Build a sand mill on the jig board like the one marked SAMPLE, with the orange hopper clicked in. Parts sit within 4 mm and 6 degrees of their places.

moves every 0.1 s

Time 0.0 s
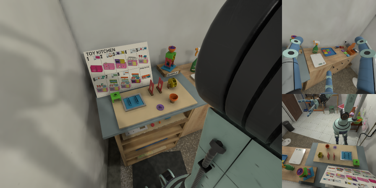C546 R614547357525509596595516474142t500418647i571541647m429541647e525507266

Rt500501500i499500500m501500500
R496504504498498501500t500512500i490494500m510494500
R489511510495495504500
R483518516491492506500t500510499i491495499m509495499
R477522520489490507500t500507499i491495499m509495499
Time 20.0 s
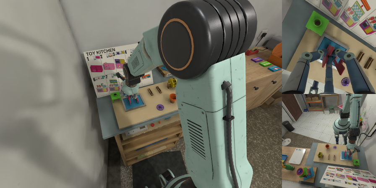C546 R481630379483593533593504537008t500486647i509506646m491506645e522517300

Rm494503501
Rt500498500m497502501
Ri502501501
hold
hold
R500490500t500495500i504502500m495503500
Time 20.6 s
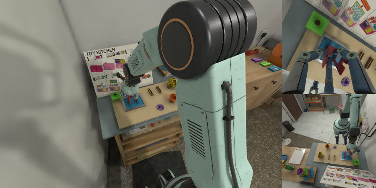C546 R482630379483593533593504537019t500482647i515509647m485509646e522517300

R500479500t500488500i511506500m489506501
R501473500500499499500
R503471502500498499500i507504500m493504500
R515471509501496498500
R529473516502494497500
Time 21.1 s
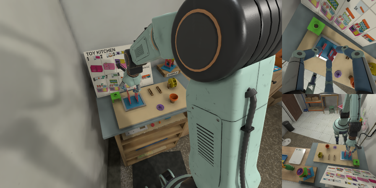C546 R486615382484593533591501541043t500470647i525515647m475515647e526513294

R540481522502493497500
R545489526502492497500
R548496527502492496500
R548500527502492496500
R548503527502492496500
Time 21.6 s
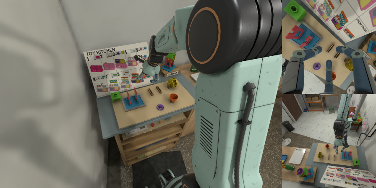C546 R508611394484593534585495553043t500470647i526515647m474515646e532513297

R548505527502492496500
R548507527503492496500
R548509527503492496500
R548511526503492496500
R547512526503493496500
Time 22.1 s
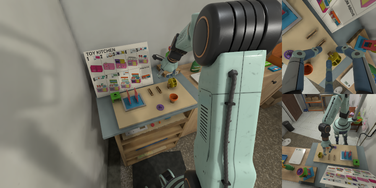C546 R537616410485592536574486566043t500470647i526515647m474515646e538519309

R545514525503493496500
R541516523502493496500
R531516517502494497500
R520515511502496498500
R509509505
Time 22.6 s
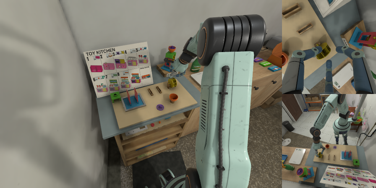C546 R554624420486592537566481573043t500470647i526515647m474515646e546527320

hold
R500500500500500499500
hold
hold
R499509499500499500500
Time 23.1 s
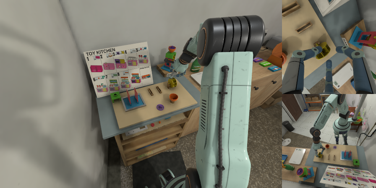C546 R554624420486592537565480573043t500470647i526515647m474515646e547527321

R499517499
R500517500500499501500
R500512500
R500507499500500500500
hold
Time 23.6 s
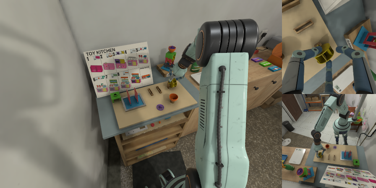C546 R554631420485592537565481574043t500470647i526515647m474515646e547530323

hold
hold
Rt500505500i496497500m504498500
hold
Rt500505500i496497500m504498500
Rt500505500i495498500m504497500
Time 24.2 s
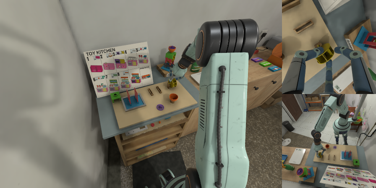C546 R554631419485592537565481574034t500475647i522512647m478513647e547530323

Rt500501500i498499500m500499500
Rt500505498i494497497m507496497
Rt500510495i488493494m513492493
Rt500514493i484491491m518489491
Rt500513494i489493494m515488492
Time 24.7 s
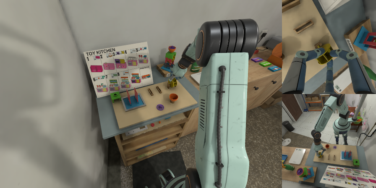C546 R554631419485592537565481574020t500479645i507504640m481515645e547530323

Rt500513495m515486492
Ri498499500m514486492
hold
hold
R500490501
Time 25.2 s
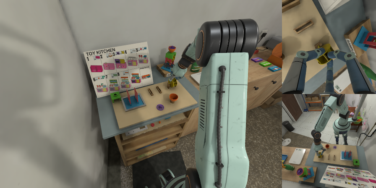C546 R554630419485592537565481574017t500479646i504502639m482515645e547530323

R499480500
R496474498m512484493
R491473495t500512495i501501500m510483493
R479473489i501501501m509483494
R467475482t500511495i502501501m508483494
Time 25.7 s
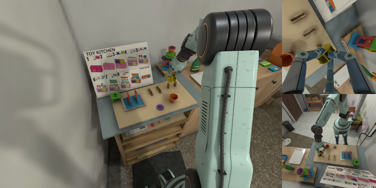C546 R547617416485592537565480574017t500479646i505503639m483515646e544524317

R459478478m508483494
R457481477499501501500
R457484477
R456485477
R456487477
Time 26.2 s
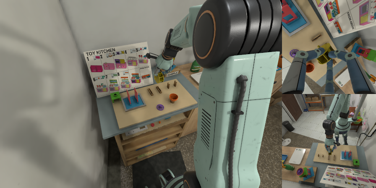C546 R523607403485592537566481573019t500478646i506503640m481514646e536515303

R455488476t500512495m510483493
R456490476
R456491476499500501500
R455493476
R455496476
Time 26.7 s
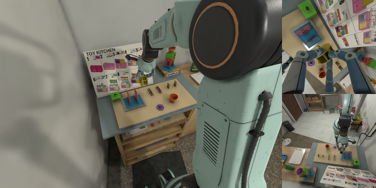C546 R499602390485592537566482573019t500478646i506503640m481513646e531511292

R457501477500500501500
R463506480
R475512487
R488517494499500501500
R496518498
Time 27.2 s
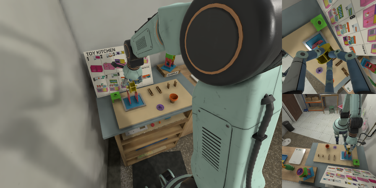C546 R485608383484592536566483573019t500478646i506503640m481513646e528511290

R499515500
R500508500
Rm509483493
hold
hold
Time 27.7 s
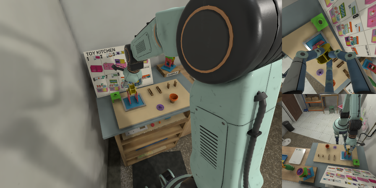C546 R485611383484592536566483573019t500478646i506503640m480513646e527512292

R500502500500501500500
R500504500500502499500
R499505500
R499505500500501500500
R500506500
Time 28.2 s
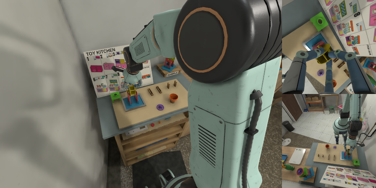C546 R485613383485592537568482571019t500478646i506503640m480512646e527512293

R501506500
R500505500
R500505500
R500505500
R500505500
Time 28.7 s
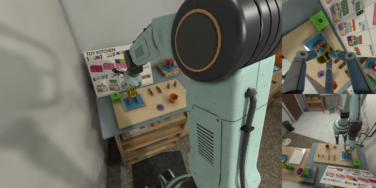C546 R485616383485592537568482571019t500478646i506503640m480512646e526513294

R500506500
R500506500
R500506500
R500505500
R500504499
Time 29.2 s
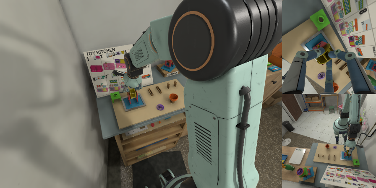C546 R485619383485592537568482571019t500478646i506503640m480512646e525514295

R500502499
R500501500
hold
hold
hold
Rt500506498m506493497
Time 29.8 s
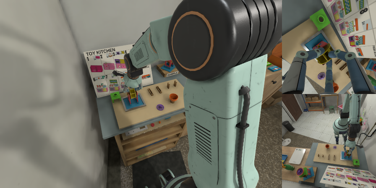C546 R485620383485592537568482571019t500478646i506503640m480512646e525514295

Rt500501500m501500500
Rt500498500i502501500m498501500
Rt500496500i504502501m496501500
Rt500493500i511506503m494501500
Rt500494500i514508505m494501500
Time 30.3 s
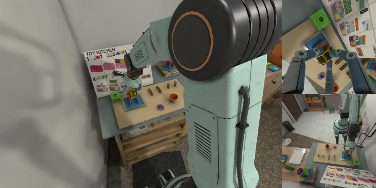C546 R485620383485592536568482571028t500473647i510506641m477515646e525514295

Rt500497500i513508505m498500500
Ri509505503
Rt500501500i505503502
Ri503502501
hold
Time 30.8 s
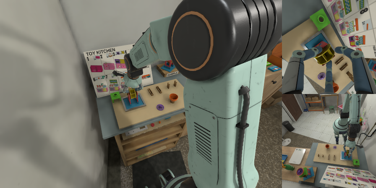C546 R485620383485592537568482571042t500470647i523513646m475515646e525514295

hold
hold
R499491500t500488500i511506500m490506500
R496482501t500484500i515508500m486508500
R485481506501499500500
